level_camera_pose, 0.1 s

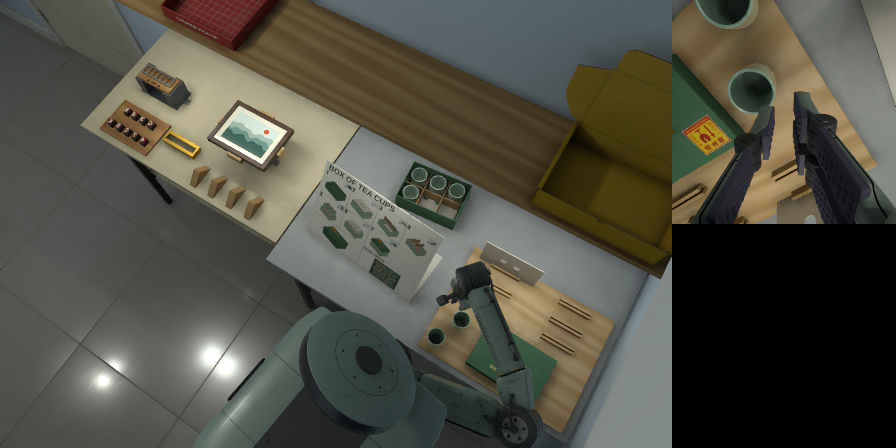R 249 1628 426, 1 100 0, -36 0 93, 16. Base. Camera 1763, -6 92 39, 100 7 0
R562907357501600500464500593016 B500500500

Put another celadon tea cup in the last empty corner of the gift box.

R562907353500600500471500596016
